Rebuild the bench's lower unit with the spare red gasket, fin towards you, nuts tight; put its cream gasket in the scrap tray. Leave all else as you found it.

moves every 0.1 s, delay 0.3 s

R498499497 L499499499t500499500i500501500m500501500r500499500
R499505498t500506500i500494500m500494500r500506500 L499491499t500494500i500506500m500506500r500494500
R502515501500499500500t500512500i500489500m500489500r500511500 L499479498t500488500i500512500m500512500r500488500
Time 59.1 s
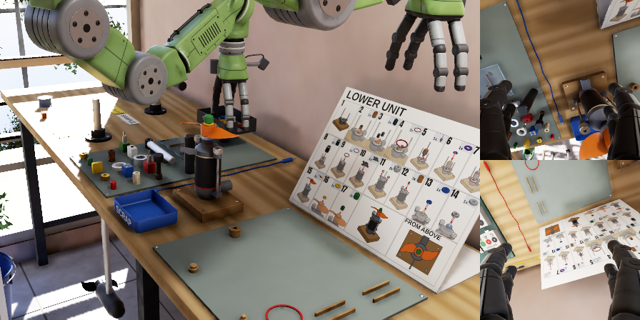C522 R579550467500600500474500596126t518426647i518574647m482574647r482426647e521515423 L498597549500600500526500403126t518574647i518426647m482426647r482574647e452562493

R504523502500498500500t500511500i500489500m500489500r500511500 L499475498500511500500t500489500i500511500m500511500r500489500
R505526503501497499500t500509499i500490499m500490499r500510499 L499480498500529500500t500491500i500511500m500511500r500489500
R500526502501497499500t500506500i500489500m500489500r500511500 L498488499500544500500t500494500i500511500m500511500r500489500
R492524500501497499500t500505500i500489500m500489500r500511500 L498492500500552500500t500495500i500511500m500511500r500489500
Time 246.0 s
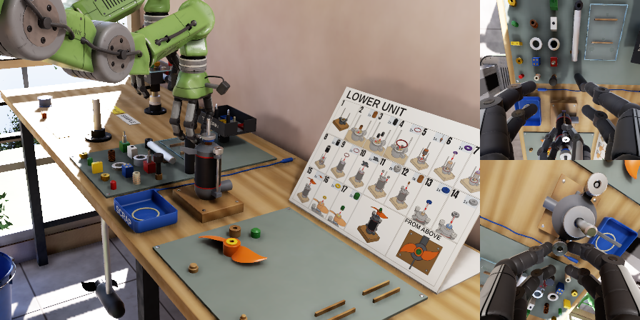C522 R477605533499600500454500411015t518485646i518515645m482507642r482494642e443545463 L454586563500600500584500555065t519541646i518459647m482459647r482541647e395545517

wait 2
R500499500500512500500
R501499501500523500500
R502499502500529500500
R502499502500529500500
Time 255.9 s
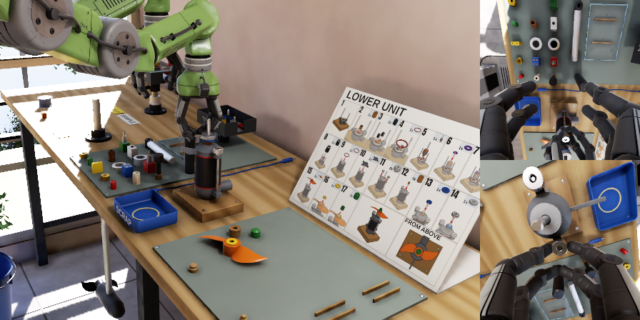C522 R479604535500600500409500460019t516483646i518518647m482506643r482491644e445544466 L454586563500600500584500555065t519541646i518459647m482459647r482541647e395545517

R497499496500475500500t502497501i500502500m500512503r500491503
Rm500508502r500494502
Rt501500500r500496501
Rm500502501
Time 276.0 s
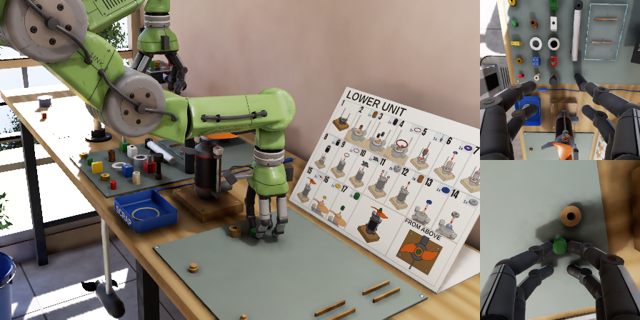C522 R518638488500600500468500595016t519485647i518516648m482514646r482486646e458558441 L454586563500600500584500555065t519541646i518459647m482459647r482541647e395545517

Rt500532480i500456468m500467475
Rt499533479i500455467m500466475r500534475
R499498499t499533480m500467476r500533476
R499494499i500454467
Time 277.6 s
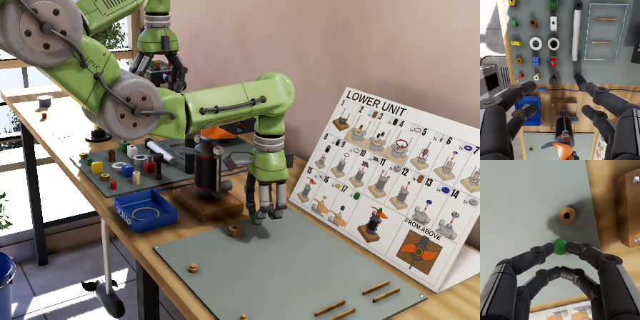C522 R517627489500600501468499595012t518486645i518515646m482505641r482495641e456560440 L454586563500600500584500555065t519541646i518459647m482459647r482541647e395545517

R487446517
R487446517
R487446518
R483449522
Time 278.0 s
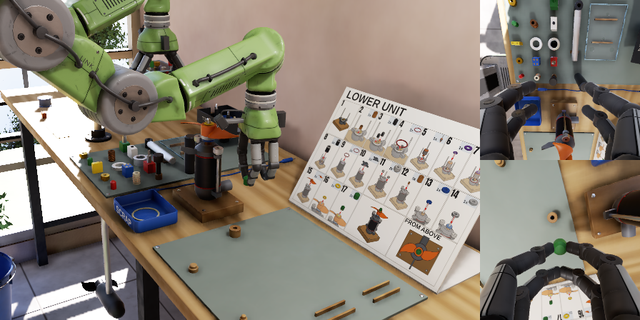C522 R511603497501600501468499595012t518486645i518515646m482505641r482495641e455557444 L454586563500600500584500555065t519541646i518459647m482459647r482541647e395545517

R479455527
R474468534
R470480540
R469494541
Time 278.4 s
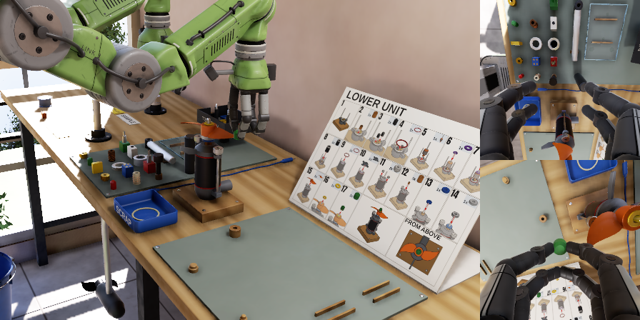C522 R505586505500600501469499595012t518486645i518515646m482505641r482495641e455549451 L454586563500600500584500555065t519541646i518459647m482459647r482541647e395545517

R473504536
R483512522t501532480i499454467
R492513508i499454467
R498509500i499454467
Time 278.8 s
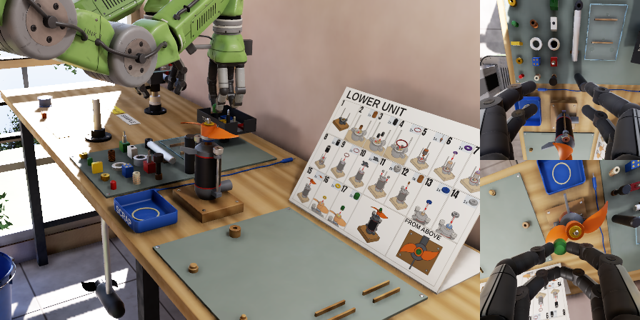C522 R493582522500600500468500595012t518486645i518515646m482505641r482495641e452545461 L454586563500600500584500555065t519541646i518459647m482459647r482541647e395545517

Ri499454467
R500499497i499454467
Ri499454467
Ri499454467
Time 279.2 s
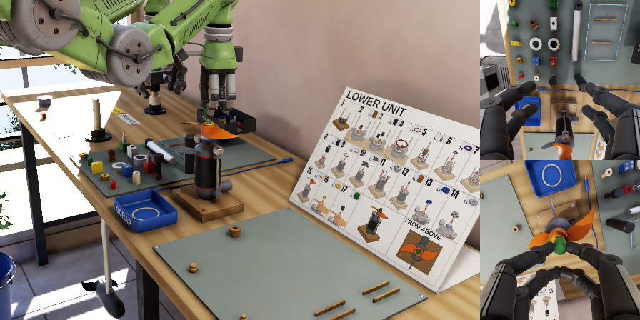C522 R491586524500600500468500595012t519486645i518514646m482505641r482495641e451546462 L454586563500600500584500555065t519541646i518459647m482459647r482541647e395545517

R499500498i499454467
R500501497i499454467
R500503497i499454467
R500504497
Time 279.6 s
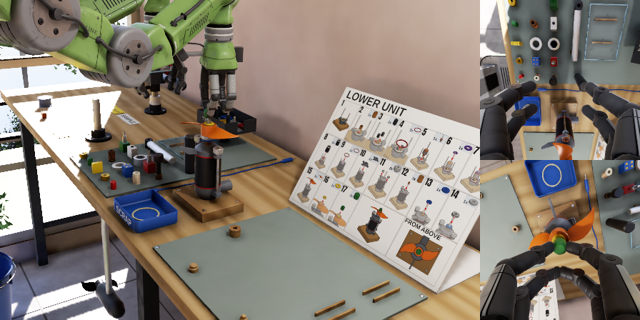C522 R491586524500600500468500595012t519486645i518514646m482505641r482495641e451546461 L454586563500600500584500555065t519541646i518459647m482459647r482541647e395545517

R499504498
R499504499
R499504499
R499504498
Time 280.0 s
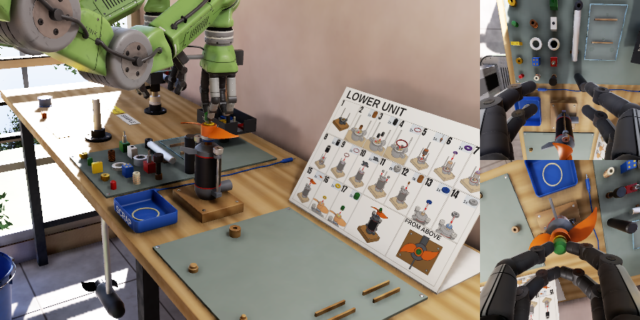C522 R491588524500600500468500595012t519486645i518514646m482505641r482495641e450547461 L454586563500600500584500555065t519541646i518459647m482459647r482541647e395545517

R499506498
R499508497
R499509497
R499511497
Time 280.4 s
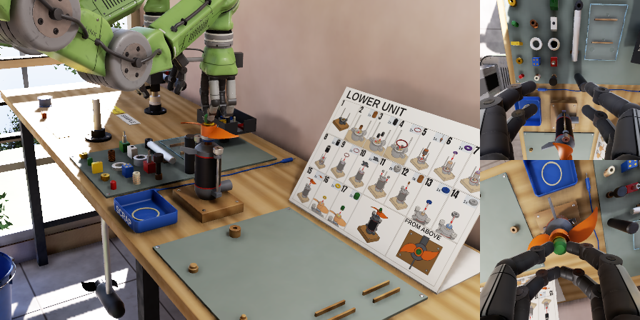C522 R491589524500600501468499595012t519487645i518515645m482505641r482495641e450547461 L454586563500600500584500555065t519541646i518459647m482459647r482541647e395545517

R499513497
R499515497
R499516496
R499518496
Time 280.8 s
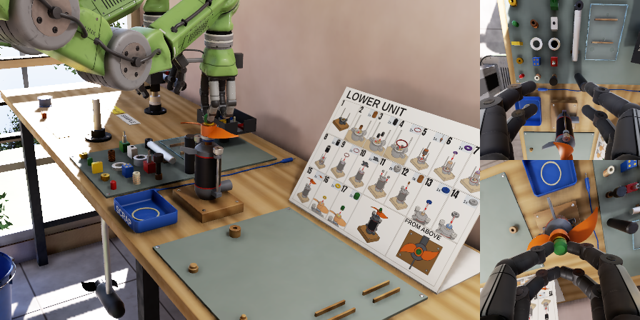C522 R491590524500600501468499595012t519487644i518515645m482505641r482495641e451547461 L453586563500600500584499555065t519541646i518459647m482459647r482541647e395545517

R498519496
R498520495
R499514496
R498512496
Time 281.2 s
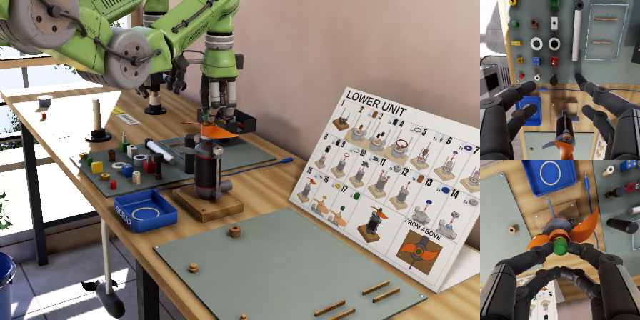C522 R491591524499600501468499595011t519487644i518514645m482505641r482495641e451547461 L453586562501600500584499555065t519541646i518459647m482459647r482541647e395545517

R498510496
R498507496
R498505496
R498503496
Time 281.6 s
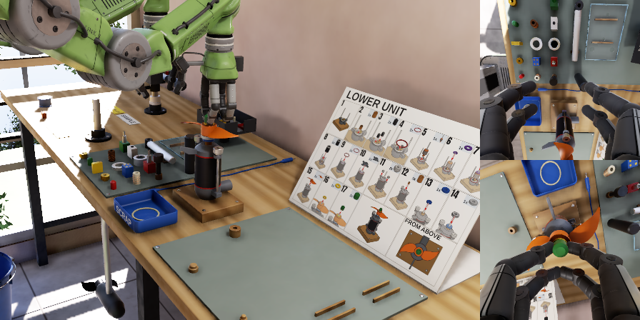C522 R491591524499600501468499595011t519487644i518514645m482505641r482495641e451547461 L454586563500600500584500555065t519541646i518459647m482459647r482541647e395545517

R498501497
R498501497
hold
hold
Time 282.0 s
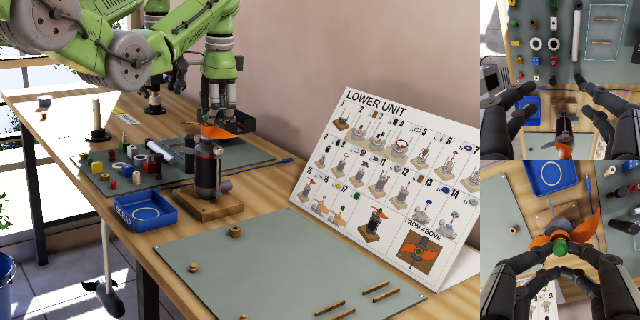C522 R491591524499600501468499595011t519487644i518514645m482505641r482495641e450548461 L454586563500600500584500555065t519541646i518459647m482459647r482541647e395545517

R499500498t499528485i500460475m500471480r500529481
Rt500512495i500481492m500486493r500513493
R499499498t500500499i500499500m500500501r500501500
R499497497t500499500i500501500m500501500r500499500
R499487497t500499500i500501500m500501500
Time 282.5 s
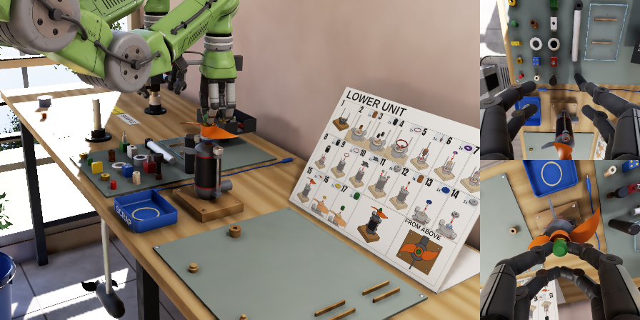C522 R491590524500600501469499595013t519486645i518515645m482505642r482495642e450548461 L454586563500600500584500555065t519541646i518459647m482459647r482541647e395545517

R496476495t500499499i500501499m500501499r500499499
R487477486500500499500t500496500i500503500m500504500r500496500
R477487475t500488501i500510501m500516503r500484503
R470494468499500500500t500483502i500516501m500523504r500477504
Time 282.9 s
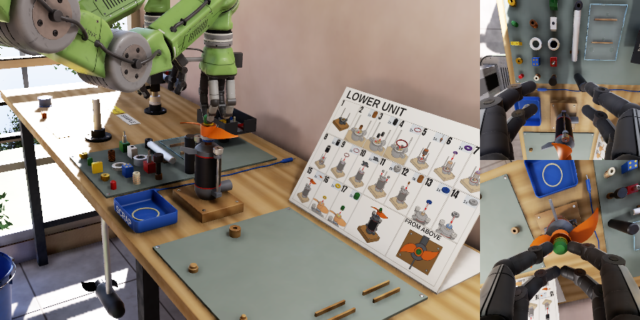C522 R490584523500600501468499595017t519484644i518517645m482508642r482492642e450547461 L454586563500600500584500555065t519541646i518459647m482459647r482541647e395545517

R467495464t499480501i500519500m500526503r500474503
R464496461t499481501i500520500m500524502r500476502
R463497460t500485500i500516500m500519500r500481501
R465498463t500493500
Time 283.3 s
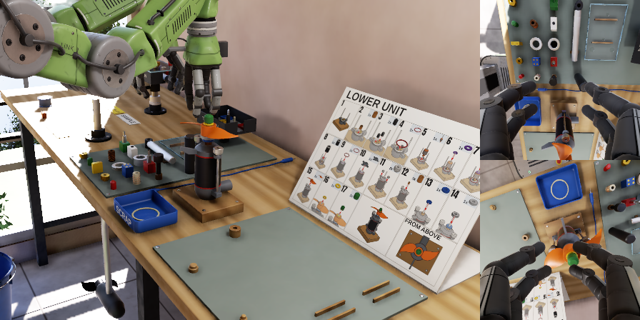C522 R478581510501600501468500595056t519463646i518535646m482532646r482468646e441548450 L454586563500600500584500555065t519541646i518459647m482459647r482541647e395545517

R472498470m500506500
R480499479
R490500489
hold
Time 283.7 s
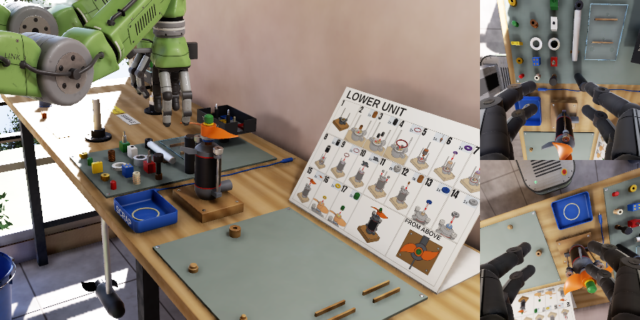C522 R466580496501600501468500595078t519453646i518547647m482547647r482453647e431547434 L454586563500600500584500555065t519541646i518459647m482459647r482541647e395545517

hold
hold
hold
hold
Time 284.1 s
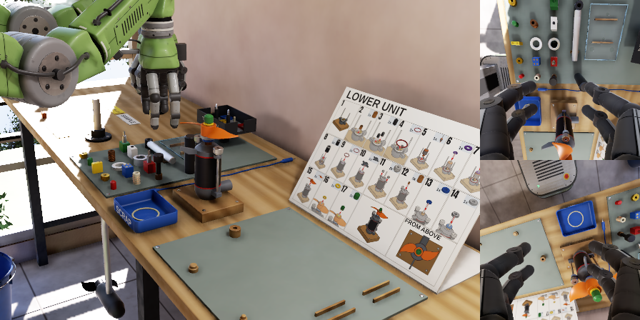C522 R464580494501600500468500595078t519453646i518547646m482548647r482453647e429546431 L454586563500600500584500555065t519541646i518459647m482459647r482541647e395545517

hold
R499500498
hold
R499500499
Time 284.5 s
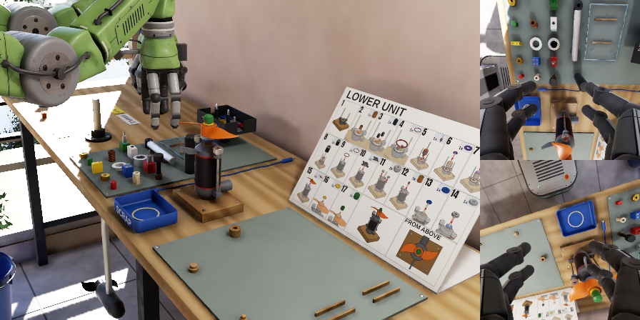C522 R464580494500600500468500595078t518453646i518547646m482548647r482453647e429546431 L454586563500600500584500555065t519541646i518459647m482459647r482541647e395545517

hold
hold
hold
hold
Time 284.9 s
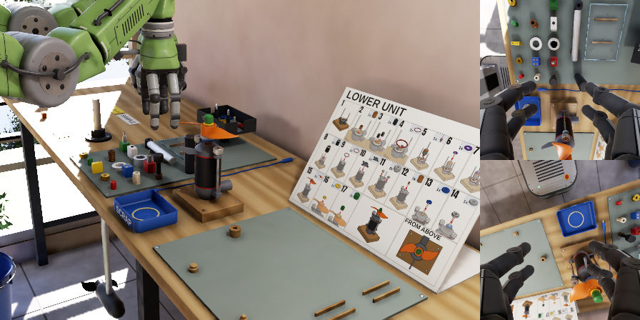C522 R464581494500600500469500595078t518453646i518547646m482548647r482453647e429546431 L454586563500600500584500555065t519541646i518459647m482459647r482541647e395545517

hold
hold
hold
hold
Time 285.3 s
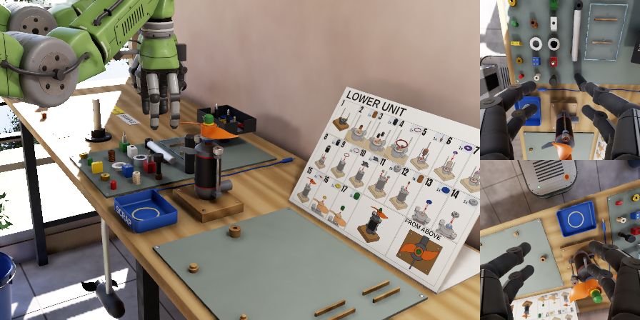C522 R464581494500600500468500595078t518453646i518547646m482548647r482453647e429546431 L454586563500600500584500555065t519541646i518459647m482459647r482541647e395545517

done
